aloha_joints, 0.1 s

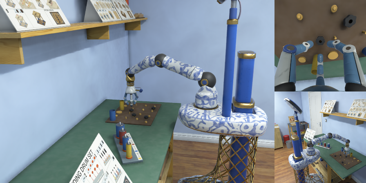R joints 15 66 -15 54 16 62 -79, 636 -231 77, 0 0 -100, 65 76 0, 42, tips 0 -29 147, 25 14 147, -25 15 147. Torso joints 533. Base. Camera 43 1728 772, 26 -93 -28, -97 -26 -3
[0.262, 1.147, -0.270, 0.944, 0.279, 1.082, -1.376, 0.30, 0.000, -0.029, 0.147, 0.025, 0.014, 0.147, -0.025, 0.015, 0.147, 0.533, 0.000, 0.000, 0.000]

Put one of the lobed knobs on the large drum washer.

[0.261, 1.151, -0.269, 0.947, 0.280, 1.073, -1.375, 0.30, 0.000, -0.029, 0.147, 0.025, 0.015, 0.147, -0.025, 0.015, 0.147, 0.533, 0.000, 0.000, 0.000]
